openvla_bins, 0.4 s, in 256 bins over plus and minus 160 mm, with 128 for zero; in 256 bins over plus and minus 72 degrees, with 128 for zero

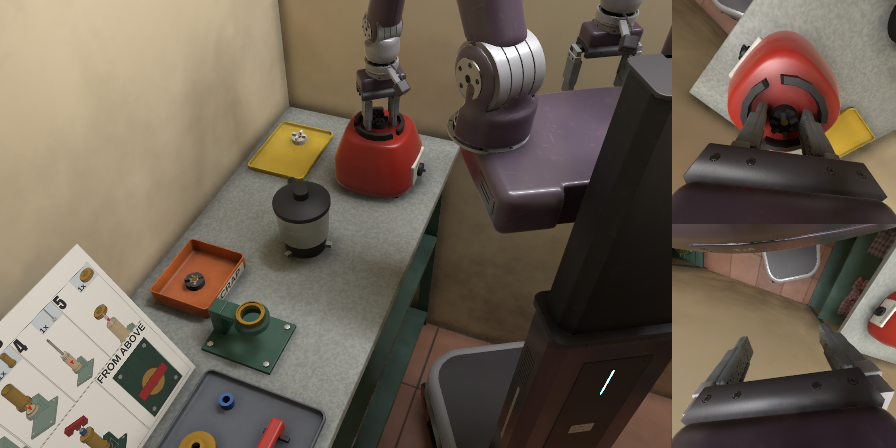R 497 -267 1120, 4 71 71, -99 11 -6, 94. L 97 -227 1283, 3 71 70, -97 19 -15, 47. Base. Camera 899, -4 -71 -71

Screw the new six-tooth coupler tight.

128 128 128 128 128 128 255 127 128 128 126 71 72 127 128 128 128
